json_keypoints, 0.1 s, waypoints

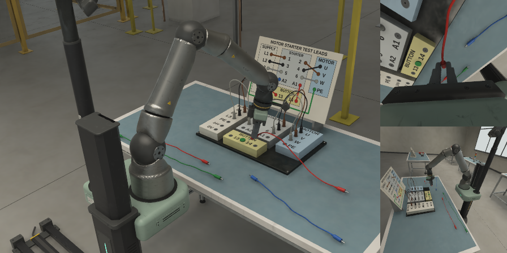R 494 -82 981, -12 17 -98, -79 -61 -1, 12. Base. Camera -710 -1002 1888, 60 63 -49, 70 -71 -7
{"arm": {"points": [508.3, -102.4, 1098.8, 506.1, -72.6, 981.5, 481.0, -91.9, 981.3]}, "base": [0.0, 0.0, 0.000]}

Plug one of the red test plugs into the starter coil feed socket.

{"arm": {"points": [531.9, -41.6, 1115.7, 551.7, -43.3, 996.9, 539.7, -59.3, 996.8]}, "base": [0.0, -0.3, 0.000]}
